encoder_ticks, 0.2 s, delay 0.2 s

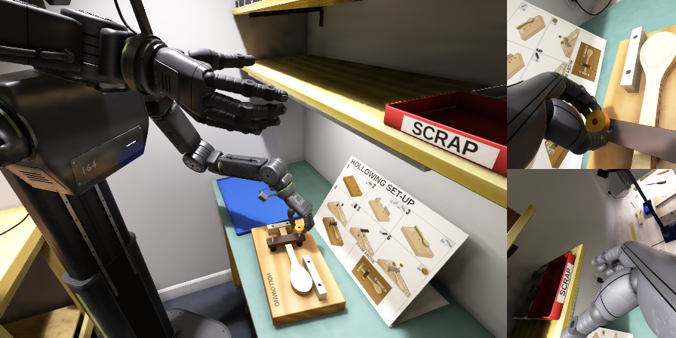R joints 143 40 -120 134 -133 69 22, 515 -80 646, 74 65 -16, 59 -75 -30, 81, tips 13 -10 103, 18 89 104, 3 90 105, -11 90 102, -24 88 86. L joints 3 24 -9 96 27 -58 -5, 494 250 121, 0 0 -100, -97 25 0, 22, tips 12 -20 104, 20 -55 106, 5 -55 105, -9 -35 47, -18 -35 43. Torso joints 920. Base. Camera 619 -371 703, -34 80 -49, 93 35 -8
3670,2505,680,3571,529,2831,2301,81,13,-10,103,18,89,104,3,90,105,-11,90,102,-24,88,86,2078,2318,1948,3145,2354,1387,1996,22,12,-20,104,20,-55,106,5,-55,105,-9,-35,47,-18,-35,43,920,0,0,2048

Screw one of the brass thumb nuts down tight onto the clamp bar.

3670,2505,680,3571,529,2831,2301,81,13,-10,103,18,89,104,3,90,105,-11,90,102,-24,88,86,2071,2320,1954,3126,2380,1422,1978,7,13,-32,101,19,-49,104,5,-49,103,-9,-35,47,-18,-34,43,920,0,0,2048
